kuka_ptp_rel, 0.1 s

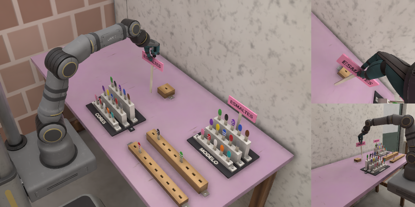R joints 14 12 26 83 -16 49 16, 562 66 225, 2 0 -100, 100 -1 2, 0, tips 12 34 105, 13 47 106, 6 37 57. Torso joints 452. Base. Camera -146 -956 1046, 44 61 -66, 82 -58 0

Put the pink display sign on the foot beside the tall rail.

PTP_REL {A1 0.32, A2 -5.33, A3 -0.43, A4 4.65, A5 2.99, A6 -0.36, A7 -0.87}
GRIP(0.3)
